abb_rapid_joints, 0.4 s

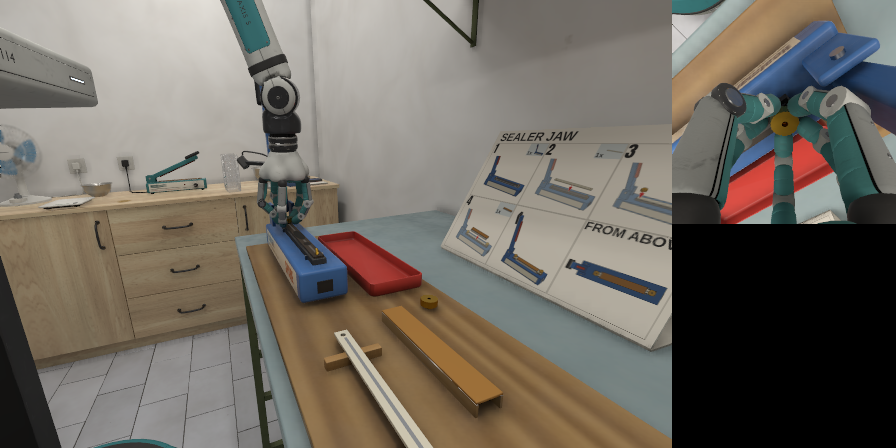R joints -8 53 107 22 21 -19, 529 104 99, -2 13 -99, 99 11 -1, 23, tips 0 -19 145, 18 -5 146, 11 16 146, -12 16 146, -18 -12 147. Torso joints 868. Camera 473 -615 266, 22 94 -25, 97 -24 -4
MoveAbsJ [-8.4,53.0,107.4,22.0,21.0,-18.7], vmax, fine, tool0;
g_MoveTo 23.2;
Set_thumb [0.0,-18.8,145.5];
Set_index [17.7,-4.9,145.5];
Set_middle [11.2,16.2,145.8];
Set_ring [-12.2,16.2,145.7];
Set_little [-18.3,-11.8,146.7];
Set_torso [867.8];

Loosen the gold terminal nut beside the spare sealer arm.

MoveAbsJ [-8.5,52.9,107.4,21.7,20.6,-66.7], vmax, fine, tool0;
g_MoveTo 5.4;
Set_thumb [0.0,-10.3,140.8];
Set_index [4.1,-2.5,138.5];
Set_middle [4.4,4.2,138.5];
Set_ring [-4.0,5.8,138.2];
Set_little [-6.1,-0.4,139.3];
